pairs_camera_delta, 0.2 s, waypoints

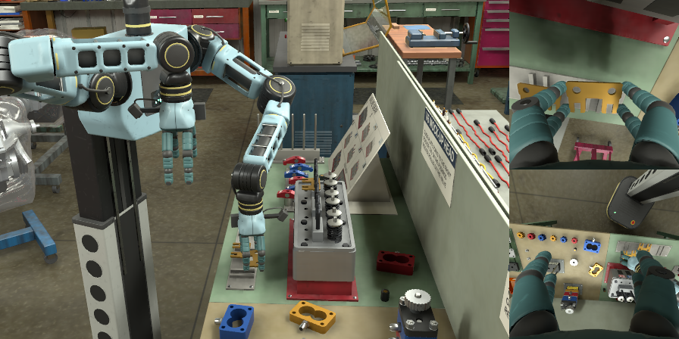R -143 -11 1123, 2 92 40, -3 -40 92, 112, tips 19 -66 131, 19 66 131, -19 66 131, -19 -66 131. L -6 221 1445, 2 92 40, 10 39 -91, 71, tips 19 43 131, 19 -43 131, -19 -42 131, -19 41 131. Base. Camera 831, -2 -92 -40

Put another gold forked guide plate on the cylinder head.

R: position x=+0 y=+0 z=+0 thumb thumb_x=+0 thumb_y=+0 thumb_z=+0 index index_x=+0 index_y=+0 index_z=+0 middle middle_x=+0 middle_y=+0 middle_z=+0 ring ring_x=+0 ring_y=+0 ring_z=+0 | L: position x=+18 y=-40 z=-20 rotation rx=+0.1 ry=+1.1 rz=+0.5 grip=-15 thumb thumb_x=+0 thumb_y=-10 thumb_z=+0 index index_x=+0 index_y=+15 index_z=-1 middle middle_x=+0 middle_y=+14 middle_z=-1 ring ring_x=+0 ring_y=-14 ring_z=-1 | base forward=+0 left=+0 turn_left=+0.0
